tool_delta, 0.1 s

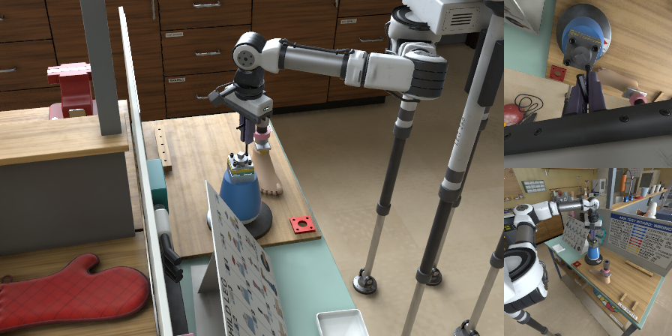R 10 807 1143, -1 100 1, -71 -1 71, 4. Base. Camera 1865, 2 62 79, 100 -3 0

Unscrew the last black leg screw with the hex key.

R500500501500500437496 B500500500
